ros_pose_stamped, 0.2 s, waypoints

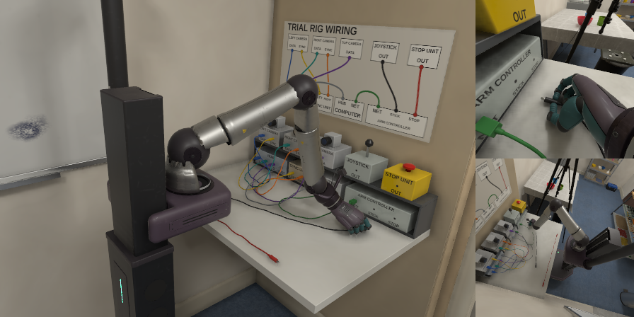R 615 -224 -3, 55 -1 -83, -1 -100 0, 1, tips 19 34 106, 20 56 108, 7 45 62, -10 44 56, -22 42 51. Base. Camera -447 -806 683, 60 71 -36, 77 -64 4
pose: {position: {x: 0.6151, y: -0.2237, z: -0.0030}, orientation: {x: 0.958, y: -0.006, z: 0.287, w: 0.003}}
gripper: {position: 0.0015}
thumb: {thumb_x: 0.0189, thumb_y: 0.0341, thumb_z: 0.1061}
index: {index_x: 0.0203, index_y: 0.0557, index_z: 0.1079}
middle: {middle_x: 0.0065, middle_y: 0.0455, middle_z: 0.0621}
ring: {ring_x: -0.0099, ring_y: 0.0436, ring_z: 0.0559}
little: {little_x: -0.0219, little_y: 0.0423, little_z: 0.0506}
base: {forward: 0.0000, left: 0.0000, turn_left: 0.000}

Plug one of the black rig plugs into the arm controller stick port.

pose: {position: {x: 0.6146, y: -0.2227, z: -0.0040}, orientation: {x: 0.963, y: -0.006, z: 0.269, w: 0.000}}
gripper: {position: 0.0069}
thumb: {thumb_x: 0.0189, thumb_y: 0.0301, thumb_z: 0.1066}
index: {index_x: 0.0188, index_y: 0.0598, index_z: 0.1079}
middle: {middle_x: 0.0065, middle_y: 0.0454, middle_z: 0.0618}
ring: {ring_x: -0.0102, ring_y: 0.0430, ring_z: 0.0557}
little: {little_x: -0.0218, little_y: 0.0422, little_z: 0.0501}
